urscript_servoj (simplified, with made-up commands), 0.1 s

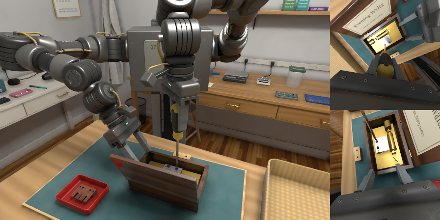R joints 102 36 -106 116 -43 -3 101, 523 -88 82, 21 54 -82, 93 -37 0, 59. L joints 126 -4 -118 75 -71 43 102, 551 20 215, 0 1 -100, -91 -41 0, 32. Torso joints 681. Camera 1002 -7 488, -88 -2 -47, -1 100 -1
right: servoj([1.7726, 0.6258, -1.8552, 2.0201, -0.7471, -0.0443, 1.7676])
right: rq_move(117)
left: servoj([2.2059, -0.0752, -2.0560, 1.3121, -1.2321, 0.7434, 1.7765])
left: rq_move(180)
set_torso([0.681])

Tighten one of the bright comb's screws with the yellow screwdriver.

right: servoj([1.7660, 0.6216, -1.8590, 2.0132, -0.7468, -0.0448, 1.7633])
left: servoj([2.2060, -0.0783, -2.0648, 1.3135, -1.2203, 0.7483, 2.1975])
left: rq_move(254)
